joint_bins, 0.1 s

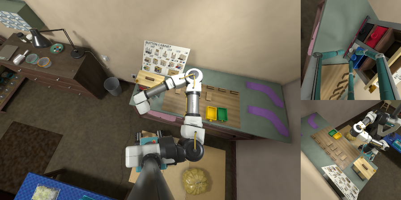R joints 100 18 -107 124 -123 99 -50, 481 -52 88, 57 -25 -79, 72 -31 62, 41, tips 0 -31 200, 21 12 200, -21 13 200. Torso joints 327. Base. Camera 99 -9 1028, 35 -3 -94, -9 -100 0

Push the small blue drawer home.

128 129 127 127 127 126 126 59 128 128 128 128 128 128 128 128 128 128 128 128 128
